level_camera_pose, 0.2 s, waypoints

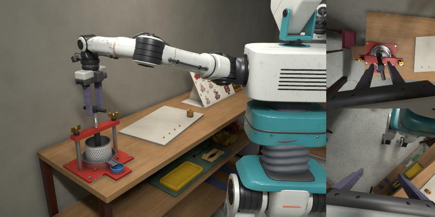R 672 294 1263, 0 100 0, -100 0 6, 128. L -269 402 1038, 0 100 0, 44 0 90, 49. Base. Camera 645, 0 36 93, 100 0 0
R668573566500600500400500506128 L433600510500600500544500590049 B500500500

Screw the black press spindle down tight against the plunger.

L433600510500600500544500590009
